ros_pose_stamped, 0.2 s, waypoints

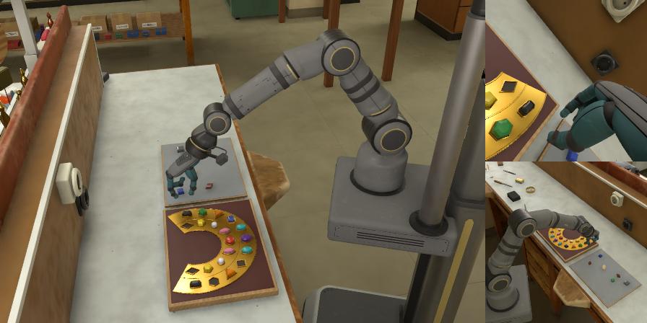R 539 220 52, -2 -1 -100, 88 47 -3, 14, tips 13 20 105, 13 58 106, 5 36 62. Base. Camera 155 1106 808, 20 -79 -57, -97 -23 -3
pose: {position: {x: 0.5394, y: 0.2196, z: 0.0525}, orientation: {x: -0.516, y: -0.856, z: 0.012, w: 0.007}}
gripper: {position: 0.0142}
thumb: {thumb_x: 0.0127, thumb_y: 0.0203, thumb_z: 0.1046}
index: {index_x: 0.0131, index_y: 0.0581, index_z: 0.1056}
middle: {middle_x: 0.0052, middle_y: 0.0363, middle_z: 0.0620}
base: {forward: 0.0000, left: 0.0000, turn_left: 0.000}

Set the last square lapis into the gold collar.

pose: {position: {x: 0.5652, y: 0.1713, z: 0.0430}, orientation: {x: -0.509, y: -0.861, z: 0.001, w: 0.002}}
gripper: {position: 0.0145}
thumb: {thumb_x: 0.0128, thumb_y: 0.0201, thumb_z: 0.1046}
index: {index_x: 0.0130, index_y: 0.0581, index_z: 0.1056}
middle: {middle_x: 0.0052, middle_y: 0.0366, middle_z: 0.0621}
base: {forward: 0.0001, left: -0.0001, turn_left: 0.000}
